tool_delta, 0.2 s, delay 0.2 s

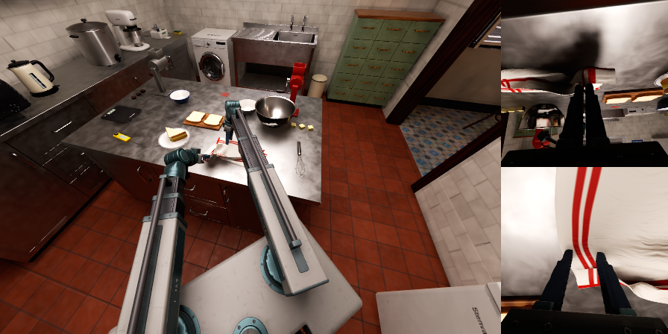R -130 688 760, -18 98 8, -41 0 -91, 35. L -220 620 568, 20 69 69, -96 0 27, 3. Camera 703, 0 78 63, 100 0 0

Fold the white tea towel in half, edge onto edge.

R498488501499500501501 L498503502500500500503
